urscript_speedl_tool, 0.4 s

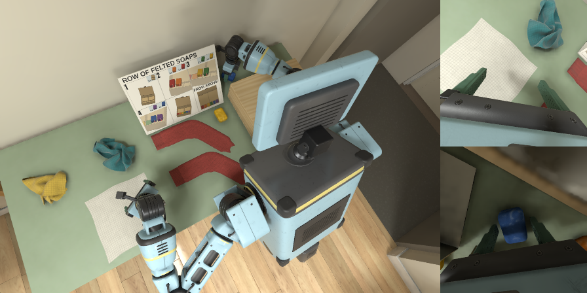R 150 1025 731, 1 100 0, 40 0 92, 68. L -233 930 84, -44 86 26, 51 0 86, 110. Base. Camera 1868, 10 95 30, 99 -10 0

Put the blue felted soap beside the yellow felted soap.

speedl(in_tool([0.000, 0.000, 0.000, 0.00, 0.00, 0.00]), a=5) # right
rq_move(108) # right
speedl(in_tool([0.000, 0.000, 0.000, 0.00, 0.00, 0.00]), a=5) # left
rq_move(0) # left
set_base([0.000, 0.000, 0.000])
